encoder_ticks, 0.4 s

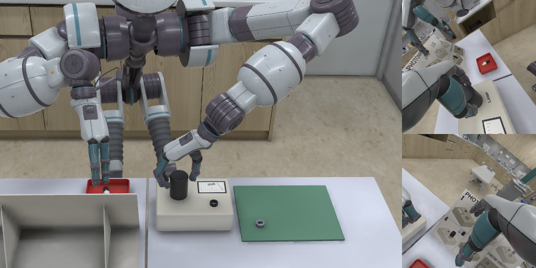R joints 109 58 -49 136 65 -102 65, 610 -197 986, 0 0 -100, 100 0 0, 119, tips 21 -14 152, 30 130 154, 6 130 155. L joints 161 41 -130 122 129 -31 -37, 579 28 868, -1 1 -100, -1 100 1, 57, tips 22 -19 154, 30 -97 154, 6 -97 154. Torso joints 275. Camera 1825 -279 1935, -78 23 -58, 25 97 5
3283,2704,1486,3593,2790,887,2793,119,21,-14,152,30,130,154,6,130,155,3878,2511,565,3441,3515,1690,1622,57,22,-19,154,30,-97,154,6,-97,154,275

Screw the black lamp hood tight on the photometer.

3283,2703,1485,3593,2788,886,2793,119,21,-14,152,30,130,154,6,130,155,3988,2454,439,3501,3369,1854,1935,58,22,-18,154,30,-97,154,6,-97,154,276
